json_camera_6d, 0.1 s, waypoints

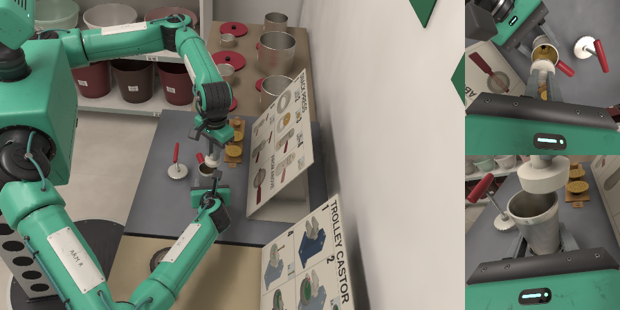R -77 83 1238, -14 -37 92, 99 -6 13, 54. L -55 -3 1165, -5 70 71, -73 -52 45, 15. Camera 979, 4 -70 -71
{"right": {"position": [-0.077, 0.083, 1.238], "rotation": [-0.008, -0.927, -0.376, 0.990, -0.060, 0.128], "gripper": 0.054}, "left": {"position": [-0.055, -0.003, 1.165], "rotation": [-0.682, 0.496, -0.538, -0.729, -0.516, 0.449], "gripper": 0.015}}

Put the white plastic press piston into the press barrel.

{"right": {"position": [-0.077, 0.084, 1.239], "rotation": [-0.006, -0.929, -0.370, 0.990, -0.058, 0.131], "gripper": 0.044}, "left": {"position": [-0.071, 0.015, 1.163], "rotation": [-0.685, 0.496, -0.533, -0.727, -0.515, 0.455], "gripper": 0.000}}
